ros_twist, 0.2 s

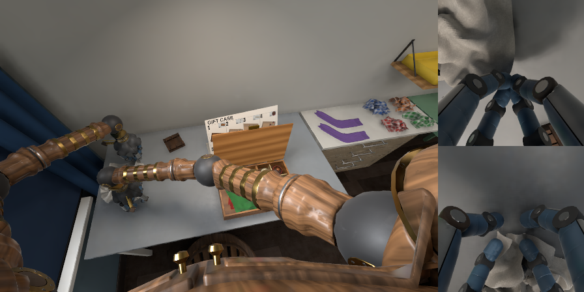R 463 360 19, -1 0 -100, 37 93 -1, 36, tips 0 -27 179, 29 0 179, 1 29 179, -29 0 179. L 695 355 74, 0 0 -100, 79 61 0, 1, tips 0 9 181, 11 1 180, -1 -11 181, -9 -1 183. Base. Camera 107 -9 936, 55 -11 -83, -19 -98 0

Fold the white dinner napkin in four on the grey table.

right_twist: {linear: {x: 0.010, y: 0.006, z: 0.000}, angular: {x: 0.00, y: 0.00, z: 0.00}}
right_gripper: {position: 0.028}
right_thumb: {thumb_x: 0.000, thumb_y: 0.015, thumb_z: 0.000}
right_index: {index_x: -0.016, index_y: 0.000, index_z: 0.000}
right_middle: {middle_x: -0.001, middle_y: -0.014, middle_z: 0.000}
right_ring: {ring_x: 0.014, ring_y: 0.000, ring_z: 0.001}
left_twist: {linear: {x: 0.000, y: 0.000, z: 0.000}, angular: {x: 0.00, y: 0.00, z: 0.00}}
left_gripper: {position: 0.000}
left_thumb: {thumb_x: 0.000, thumb_y: 0.000, thumb_z: 0.000}
left_index: {index_x: 0.000, index_y: 0.000, index_z: 0.000}
left_middle: {middle_x: 0.000, middle_y: 0.000, middle_z: 0.000}
left_ring: {ring_x: 0.000, ring_y: 0.000, ring_z: 0.000}
cmd_vel: {linear: {x: 0.000, y: 0.000}, angular: {z: 0.00}}
